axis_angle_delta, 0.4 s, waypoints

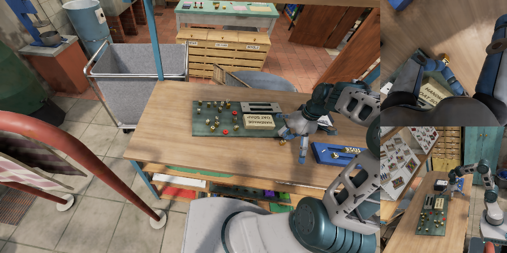R 471 -206 58, 4 1 -100, -21 98 0, 0, tips 0 -9 150, 120 0 142, 0 5 148, -120 0 142. Base. Camera 14 174 651, 60 9 -79, 15 -99 0

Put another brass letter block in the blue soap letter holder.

position: -0.3 0.1 -1.6; gripper: 2.4; thumb: 0.0 -1.3 0.7; index: 0.4 0.0 -0.4; middle: 0.0 1.6 0.9; ring: -0.4 0.0 -0.4
base: 0.0 0.0 0.0
